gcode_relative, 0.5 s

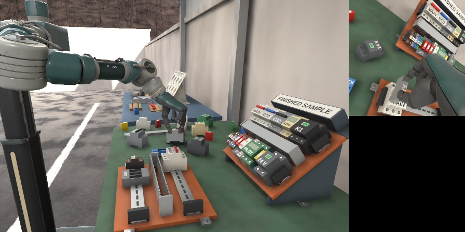R 568 -224 149, 1 0 -100, 100 -1 1, 10, tips 16 29 124, 16 62 125, 6 45 62, -10 43 56, -22 41 51. Base. Camera 516 -928 390, 7 96 -27, 100 -7 0

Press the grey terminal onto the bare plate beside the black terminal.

G91 G1 X-108.8 Y-50.2 Z-31.1 A0.0 B-0.2 C7.4 S0.0
